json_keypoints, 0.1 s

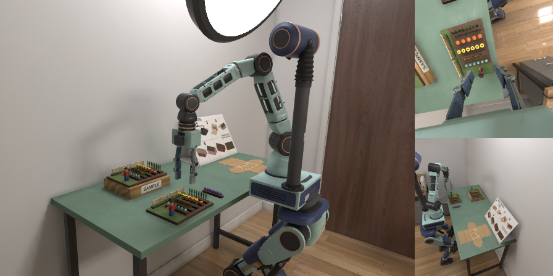R 231 430 166, 1 1 -100, -100 -3 -1, 60. Base. Camera -480 1224 554, 59 -77 -22, -79 -62 3
{"arm": {"points": [229.7, 428.2, 285.6, 270.7, 430.7, 166.0, 190.6, 428.5, 165.3]}, "base": [0.0, 0.0, 0.000]}

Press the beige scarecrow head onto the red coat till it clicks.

{"arm": {"points": [219.7, 405.9, 310.7, 260.2, 407.7, 190.8, 180.1, 405.5, 190.5]}, "base": [-0.1, -0.1, 0.000]}
